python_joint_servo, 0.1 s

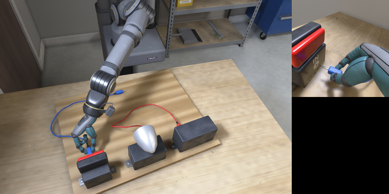R joints -13 58 -54 69 38 29 59, 669 -227 55, 52 13 -84, 15 -99 -6, 2, tips 13 29 104, 13 51 105, 6 38 54. Torso joints 493. Base. Camera 1035 -146 718, -62 17 -77, 24 97 2
arm.servo_j([-0.225, 1.010, -0.939, 1.211, 0.664, 0.507, 1.037])
arm.gripper.move(0.002)
arm.move_thumb(0.013, 0.029, 0.104)
arm.move_index(0.013, 0.051, 0.105)
arm.move_middle(0.006, 0.038, 0.054)
torso.move(0.493)
base.move(0.000, 0.000, 0.000)

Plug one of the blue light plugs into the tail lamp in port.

arm.servo_j([-0.229, 1.019, -0.944, 1.208, 0.665, 0.502, 1.050])
arm.gripper.move(0.000)
arm.move_thumb(0.013, 0.034, 0.103)
arm.move_index(0.014, 0.047, 0.104)
arm.move_middle(0.006, 0.038, 0.055)
